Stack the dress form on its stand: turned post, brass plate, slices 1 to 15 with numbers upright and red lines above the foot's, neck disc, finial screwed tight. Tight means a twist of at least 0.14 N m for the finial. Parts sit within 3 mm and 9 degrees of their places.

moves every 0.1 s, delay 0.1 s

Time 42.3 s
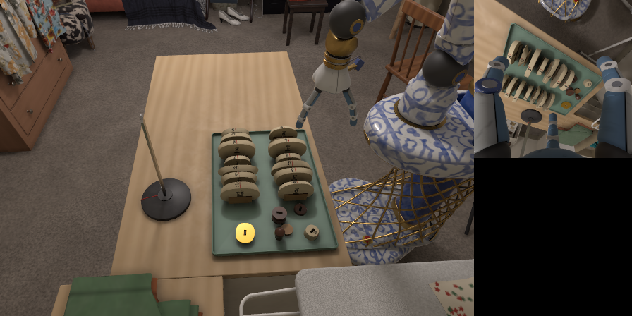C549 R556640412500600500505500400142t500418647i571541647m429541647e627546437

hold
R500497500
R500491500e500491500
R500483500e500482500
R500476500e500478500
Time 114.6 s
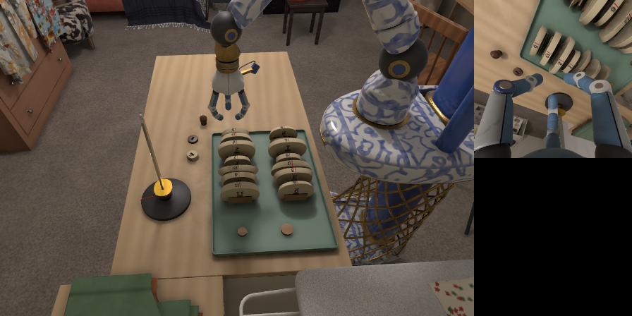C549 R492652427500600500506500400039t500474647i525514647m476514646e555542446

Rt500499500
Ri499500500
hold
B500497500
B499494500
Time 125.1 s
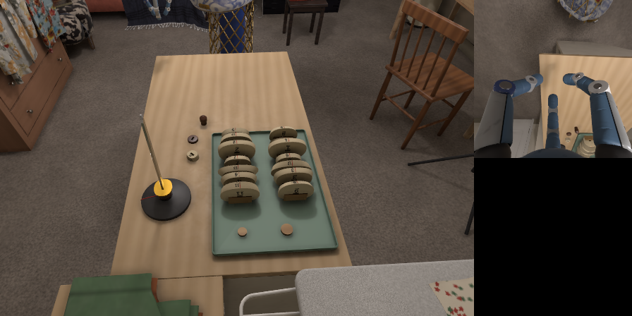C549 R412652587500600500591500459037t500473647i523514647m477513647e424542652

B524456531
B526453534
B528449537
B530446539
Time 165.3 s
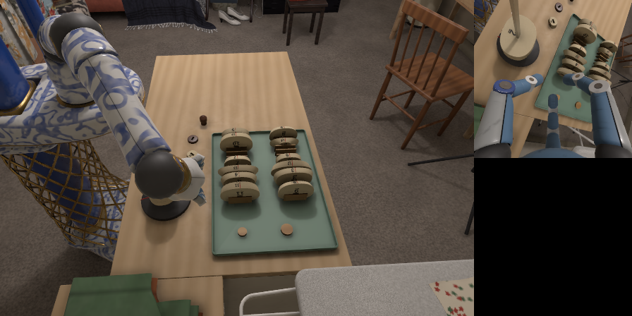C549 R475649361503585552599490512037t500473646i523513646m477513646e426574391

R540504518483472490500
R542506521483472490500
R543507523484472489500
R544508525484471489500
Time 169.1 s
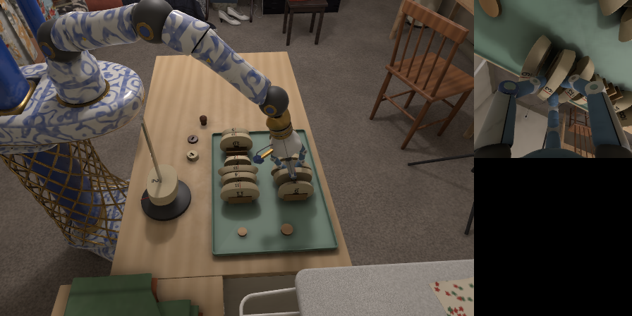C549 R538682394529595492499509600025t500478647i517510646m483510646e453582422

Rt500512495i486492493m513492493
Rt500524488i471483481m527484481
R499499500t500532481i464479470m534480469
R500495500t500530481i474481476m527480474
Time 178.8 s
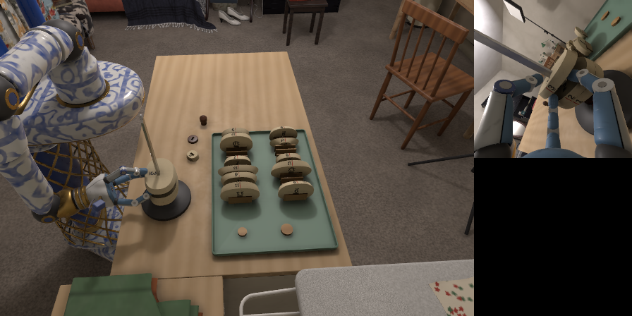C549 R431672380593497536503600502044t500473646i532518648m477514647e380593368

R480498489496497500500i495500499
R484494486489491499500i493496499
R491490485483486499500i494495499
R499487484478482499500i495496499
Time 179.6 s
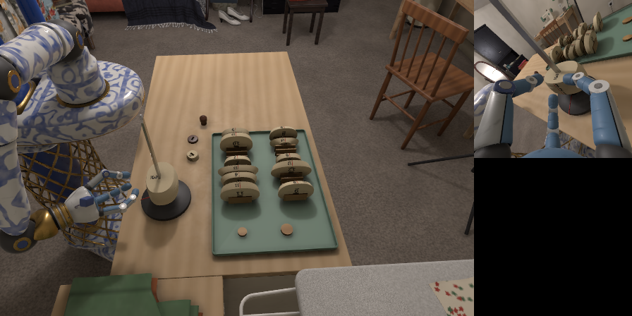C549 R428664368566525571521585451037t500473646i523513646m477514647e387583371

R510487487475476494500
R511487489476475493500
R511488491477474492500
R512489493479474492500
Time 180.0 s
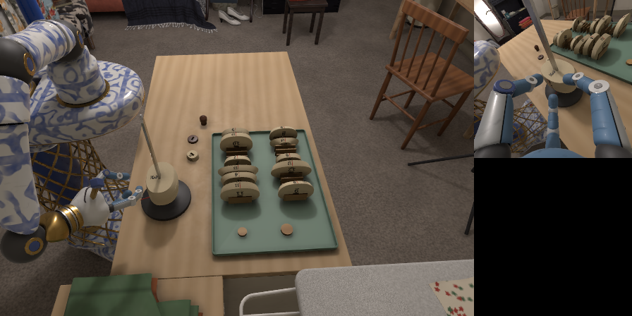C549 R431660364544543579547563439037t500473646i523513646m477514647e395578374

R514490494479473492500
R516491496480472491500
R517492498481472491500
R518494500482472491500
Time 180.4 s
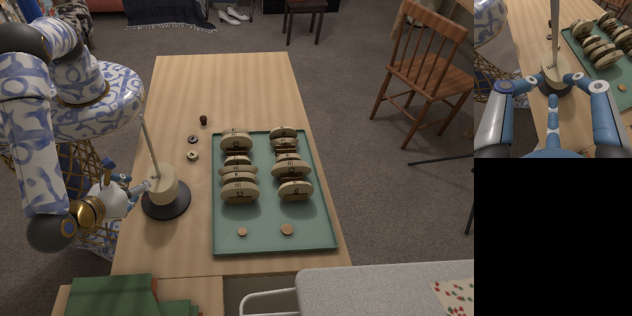C549 R437656361518563576578537450037t500473646i523513646m477514647e404573379

R519495503483471491500
R521495504484470490500
R522496506485470491500
R524498508485470491500
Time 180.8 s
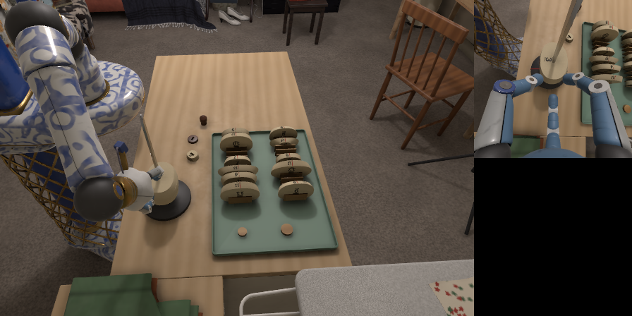C549 R445655363497578562597516484037t500473646i523513646m477514647e412567386

R526499510486469491500
R527500512487469491500
R529502514487468491500
R530503517488468492500
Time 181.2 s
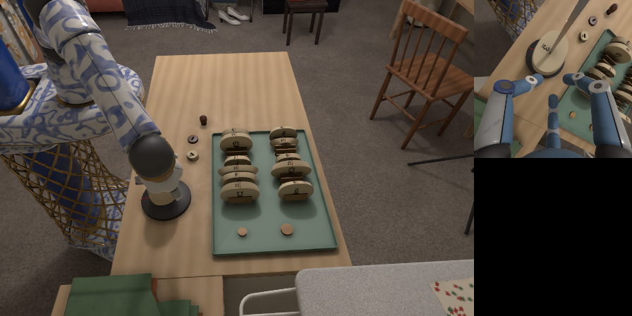C549 R456656367485590541595503530037t500473646i523513646m477514647e419560395

R532504519488468492500
R534505521489468492500
R535505522489468492500
R536507523490467492500
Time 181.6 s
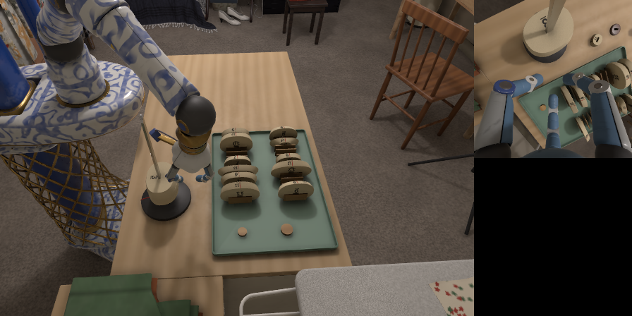C549 R471658375482597516570501571037t500473646i523513646m477514647e425556405

R536508524490467493500
R537509526490468493500
R538509527491468492500
R536511526492469493500
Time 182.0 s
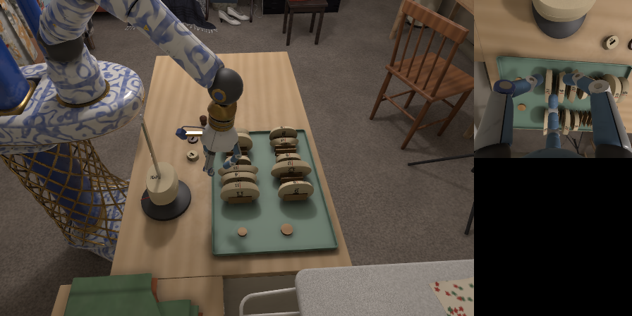C549 R487662385490599495527508596037t500473646i523513646m477514647e431555414

R533514523492472494500
R524519517494480495500
R514520510496489497500
R505517504498495498500
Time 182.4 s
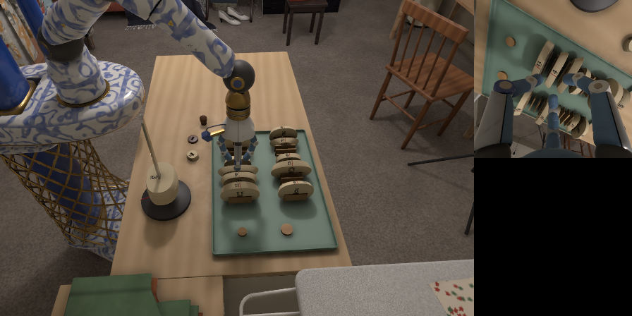C549 R499671393499599484496516599037t500473646i523513646m477514647e437558418

R501511500
R499505499
hold
hold
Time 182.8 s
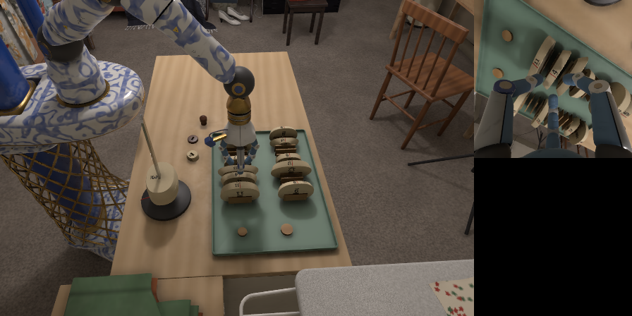C549 R499673393500599484495516599037t500473646i523513646m477514647e438559418

hold
R499504500
R499510500
R499515500
R499518499500500499500
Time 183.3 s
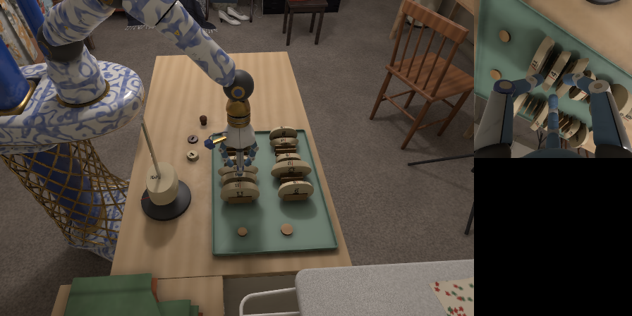C549 R499678393500599484496516599037t500473646i523513646m477514647e439561418

R499518500
R500516500
R500511500
R500507500
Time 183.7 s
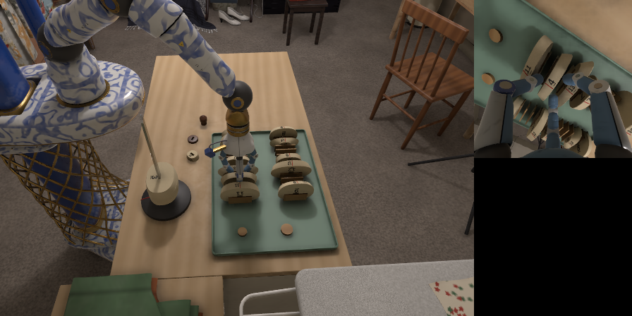C549 R499684393501599484496516599037t500473646i523513646m477514647e441565417

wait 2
R500500500
Rt500499500
Rt500502500i498499500m502498500
Rt500508500i493496500m507496500
Rt500503500i497498499m503498499
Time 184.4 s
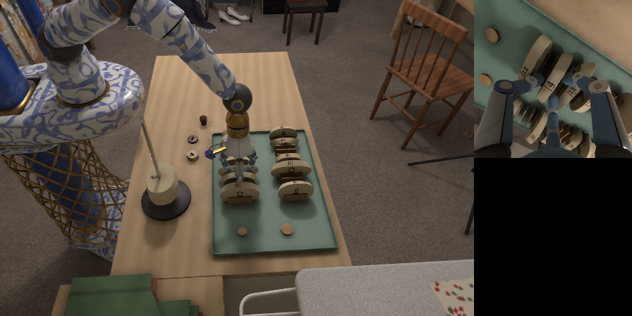C549 R499684393501599484496516599032t500476646i521512646m479512647e441565417

Rt500512495i484491492m516490492
Rt500523488i471483481m529483481
Rt500530482i465480472m535479472
R500499500i473482477m527482476
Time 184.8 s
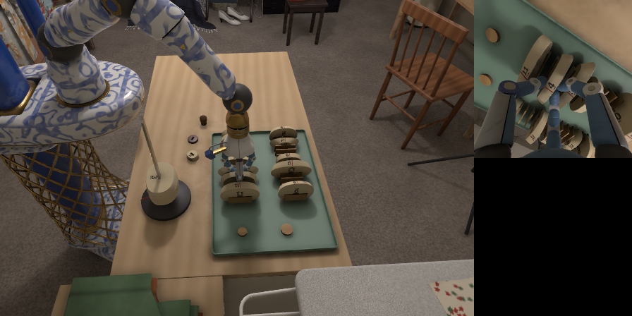C549 R499684393501599484496516599008t500482645i505508640m494508641e441565417

R500495500t500528483i477482480m523482479
R500489500
R500477499
R499466499500501500500i478482479
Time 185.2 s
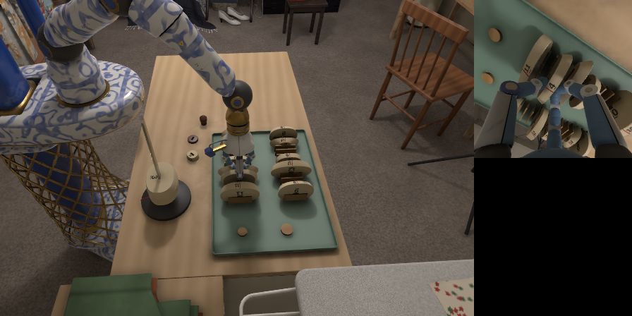C549 R499679393501599484496516599008t500483644i505508641m494508641e439562417

R496457502501505501500
R491454508502510503500
R485457514504518505500
R479460519507526506500
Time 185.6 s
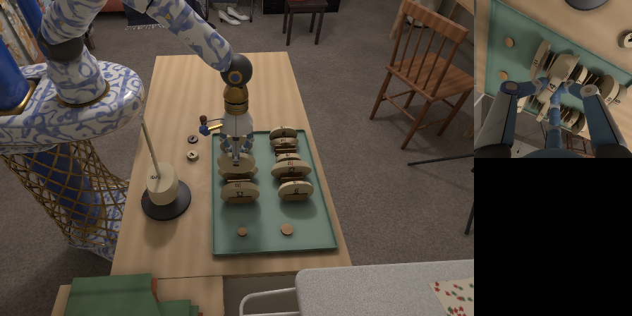C549 R494658397494599489516512598007t500483644i505508641m494508641e432552421

R475464520509530507500
R473466520509531508500
R474468520509532508500
R474469519510533508500
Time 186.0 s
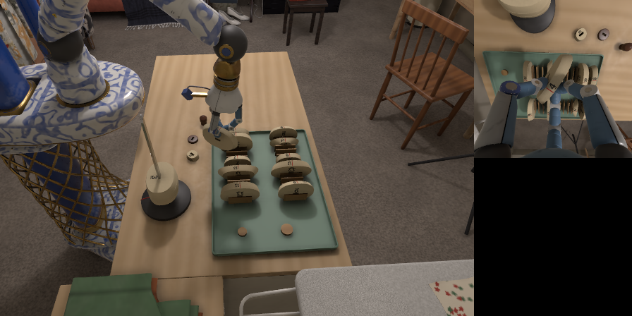C549 R483645405485599504553505585007t500483644i505508641m494508641e425544424

R474471516510533509500
R474472513510533510500
R476474511510532510500
R476477509511532509500
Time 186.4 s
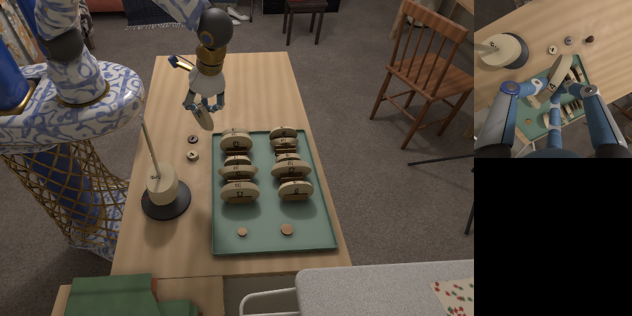C549 R471632413481594529589505545007t500483644i505508641m494508641e417539425

R476479507511532509500
R477480504511532510500
R478482502512532510500
R478484500512531510500
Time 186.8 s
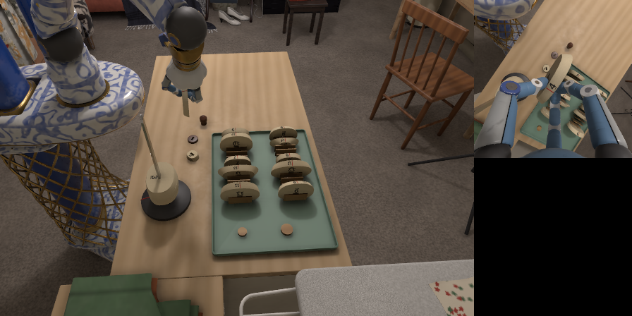C549 R462623415488585551599514500007t500483644i505508641m494508641e410535425

R478485498512531510500
R479487496513531509500
R479489494514530509500
R479490493515530509500
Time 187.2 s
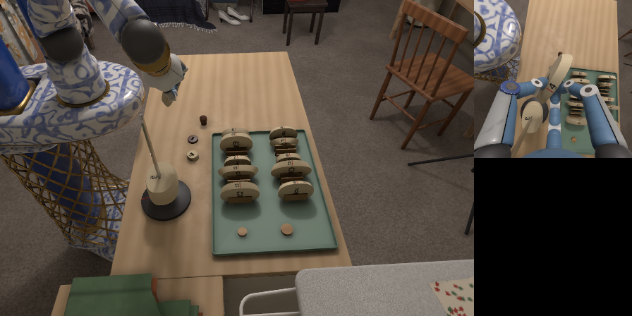C549 R453618414505573568586531460007t500483644i504508641m494508641e403533425

R480492491515529509500
R481493490515529508500
R481494489516529508500
R481494488517529507500
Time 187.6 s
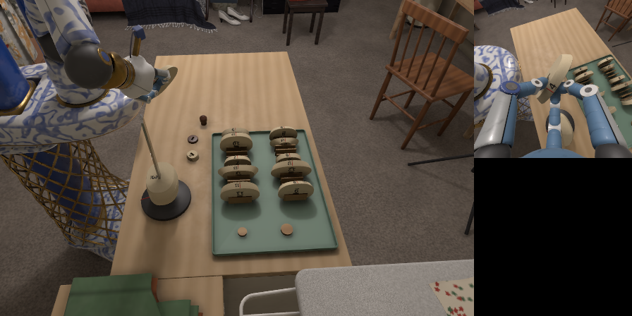C549 R446615410527560575561549438007t500483644i504508641m494508641e397532423

R481496486517528506500
R481497485518528506500
R481498485519527505500
R482499484519526504500
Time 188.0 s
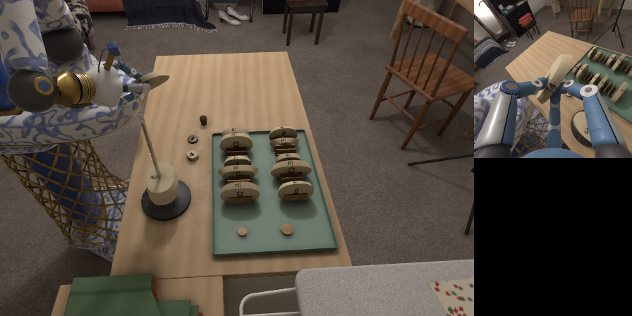C549 R439613404555543572528571435007t500483644i504508641m494508641e392532419

R482499483520527503500
R482500482521527502500
R483501482521526500500e487505486
R483501482521526499500
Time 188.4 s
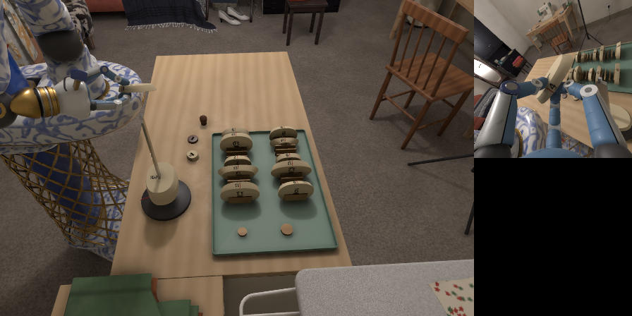C549 R431612394583523551501591458007t500483644i504508641m494508641e387534414

R482501481521526497500
R483502481521525496500
R487502481520524495500
R492502483518522495500
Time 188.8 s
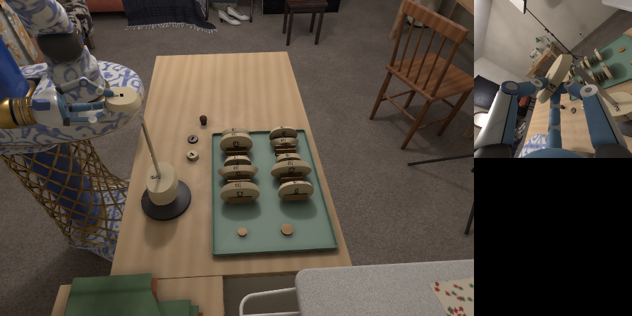C549 R425612385598505521497599489007t500483644i504508641m494508641e383537407

R504503489514516496500
R517503494509510498500
R526503499504505499500
R527502502
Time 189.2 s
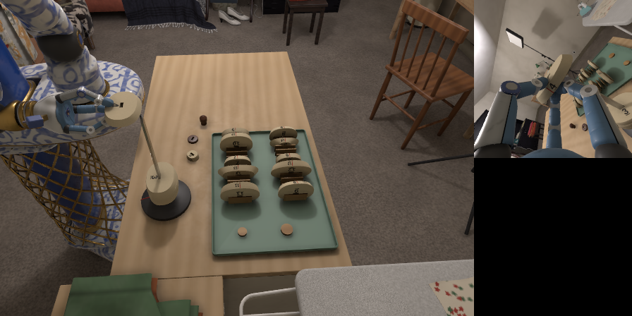C549 R433613383600500508500600501007t500483644i504508641m494508641e384538406

R519502502
R510501501
R504500501
hold
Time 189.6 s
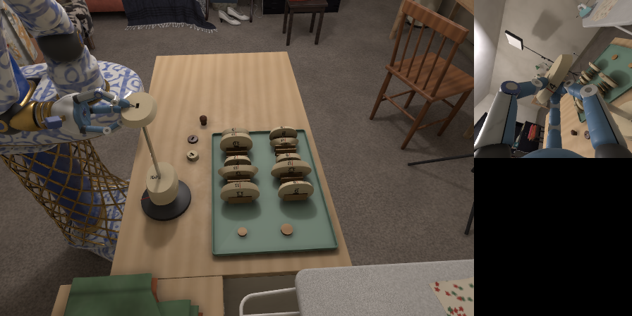C549 R437614383600500508500600501007t500483644i504508641m494508641e387538406

hold
hold
R500501500499500500500
R500503499499500499500
R500505499499500498500
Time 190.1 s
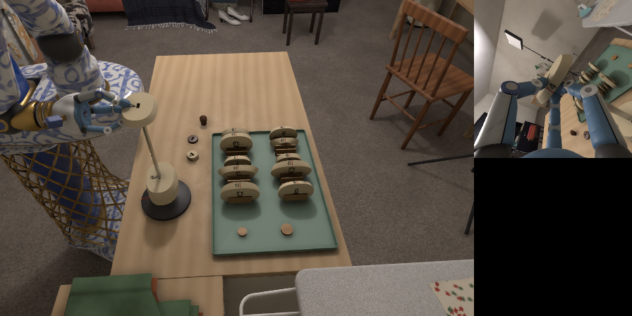C549 R437615383600500508500600500007t500483644i504508641m494508641e387539405

R500507499498500498500
R500508500
R500508500
R500506500
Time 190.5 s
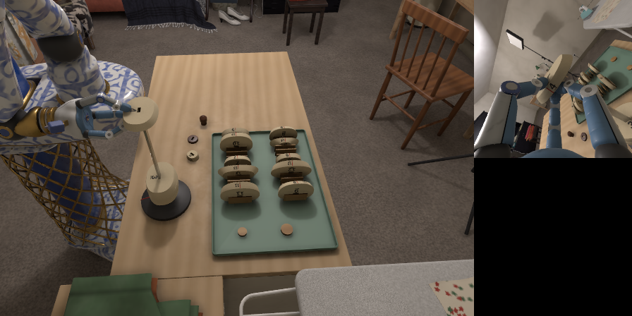C549 R437618383600498508502600498007t500483644i504508641m494508641e387542401

R500504500
hold
hold
hold
R500503500
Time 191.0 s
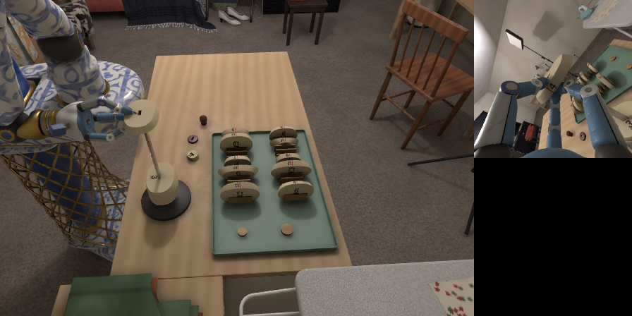C549 R437619383600498508502600498007t500483644i504508641m494508641e388543400

R500507500
R500516500
R501527501
R501539500e493531467
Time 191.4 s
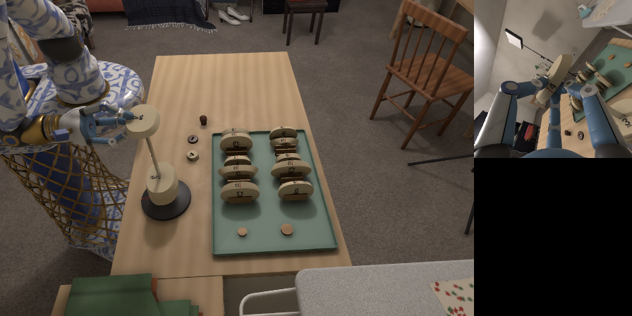C549 R437626383600498508502600498007t500483644i504508641m494508641e389549393

R500546500e490539463
R499550500e496546464
R500552500
R500552500
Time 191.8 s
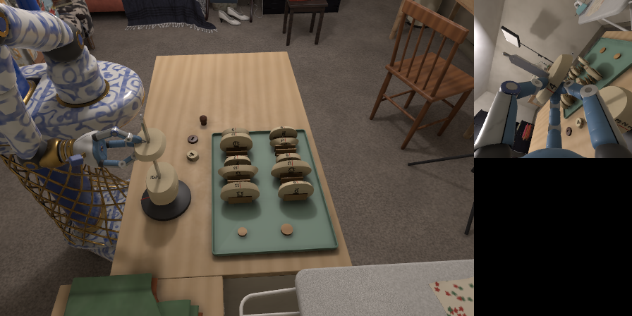C549 R437650383600498509503600498007t500483644i504508641m494508641e386568378

R500549500
R500540500500500501500
R500531501
R500518501
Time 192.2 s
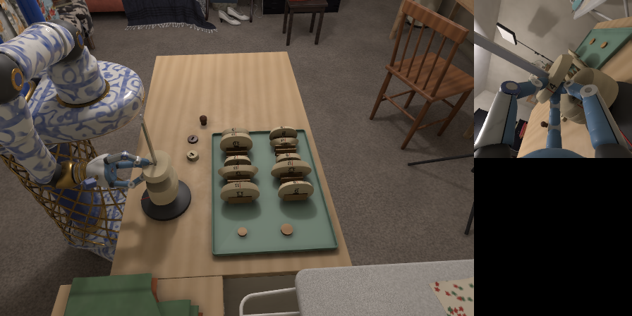C549 R437667383600498509502600498007t500483644i504508641m494508641e386587370

R500508500
hold
hold
R500500500
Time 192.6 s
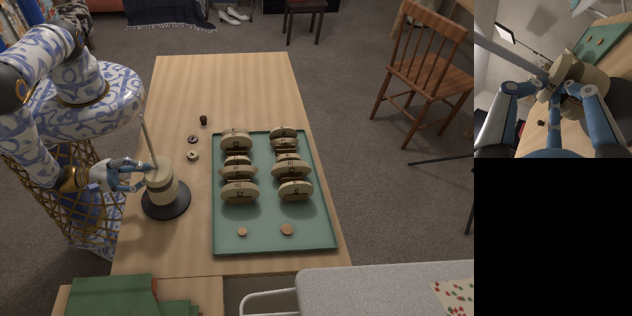C549 R437668383600498509502600498007t500483644i504508641m494508641e386589370

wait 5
Rt500514493i488490491m513490490
Rt500500499i499500500m501500500
Rt500499500i501500500m499500500
Rt500499500i501501500m499501500
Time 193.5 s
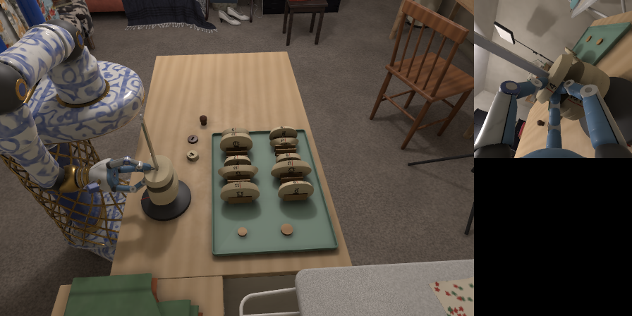C549 R436668383600498509502600498011t500480645i506509642m493508642e386589370

Rt500499500i501501500m499501500
Rt500499499i502501500m498501500
Rt500494500i510503502m489504502
Rt500492501i514504504m484505504
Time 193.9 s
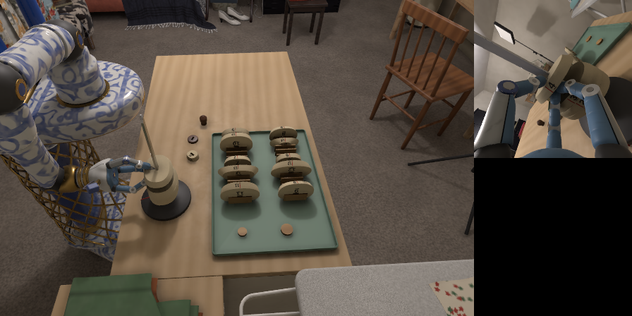C549 R436668383600498509502600498014t500478645i507510642m492509642e386589370

Ri517505505m481506505
Rt500499501i516505504m484506504
R499500500i513503503m488505503
R497500500i509502502e492500499
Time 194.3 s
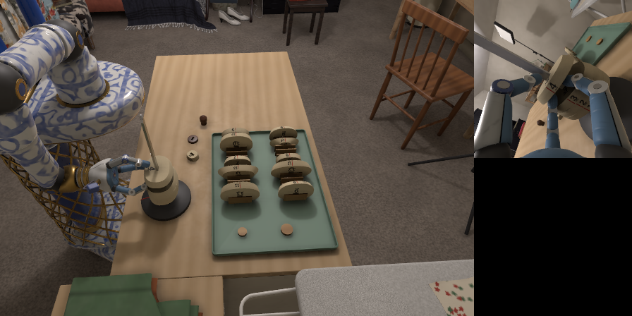C549 R436668383600498509502600498043t500473646i527514647m472514647e386588370

R493500499m496503501e484499499
R488500499i497499500m500502501e481500499
R482498500499499500500i493498499m502501500
R478496501498497500500m506498499
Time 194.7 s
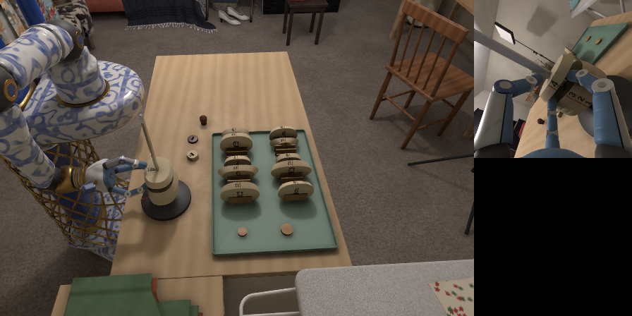C549 R432668383600498509502600498047t500473646i529515648m469517648e379588369

R481489507496491500500m507497499
R487478517492483500500
R495468526488477501500
R502462532485472500500
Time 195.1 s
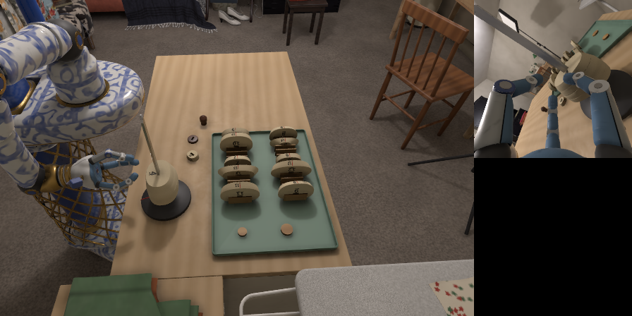C549 R425659390595502531503599487039t500473646i524513647m476514647e381578373

R506461534484470499500
R507461534484469498500
R508463533484468497500
R509465532484468496500
